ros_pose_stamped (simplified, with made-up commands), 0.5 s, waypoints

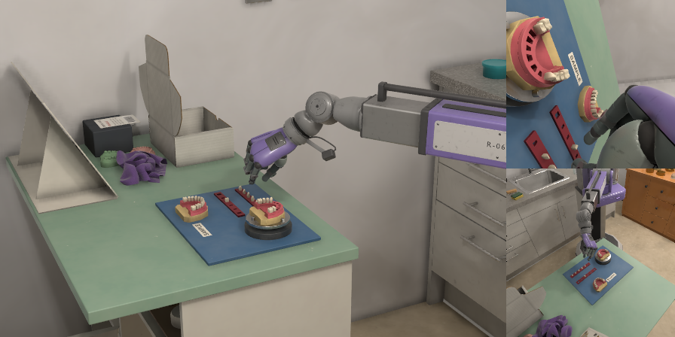R 653 -420 86, 19 -53 -83, 94 35 -1, 5, tips 15 30 122, 16 64 122, 6 36 87, -9 31 78, -18 32 71. Base. Camera 889 1336 812, -12 -92 -37, -99 14 -2
pose: {position: {x: 0.6528, y: -0.4201, z: 0.0856}, orientation: {x: 0.543, y: 0.786, z: -0.171, w: 0.241}}
gripper: {position: 0.0051}
thumb: {thumb_x: 0.0153, thumb_y: 0.0302, thumb_z: 0.1221}
index: {index_x: 0.0155, index_y: 0.0643, index_z: 0.1224}
middle: {middle_x: 0.0063, middle_y: 0.0363, middle_z: 0.0869}
ring: {ring_x: -0.0086, ring_y: 0.0314, ring_z: 0.0783}
little: {little_x: -0.0185, little_y: 0.0323, little_z: 0.0706}
base: {forward: 0.0000, left: 0.0000, turn_left: 0.000}

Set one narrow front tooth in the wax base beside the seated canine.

pose: {position: {x: 0.6561, y: -0.4382, z: 0.0472}, orientation: {x: 0.605, y: 0.737, z: -0.191, w: 0.234}}
gripper: {position: 0.0053}
thumb: {thumb_x: 0.0153, thumb_y: 0.0299, thumb_z: 0.1218}
index: {index_x: 0.0150, index_y: 0.0642, index_z: 0.1226}
middle: {middle_x: 0.0063, middle_y: 0.0359, middle_z: 0.0871}
ring: {ring_x: -0.0091, ring_y: 0.0315, ring_z: 0.0773}
little: {little_x: -0.0174, little_y: 0.0323, little_z: 0.0712}
base: {forward: -0.0002, left: 0.0001, turn_left: 0.000}
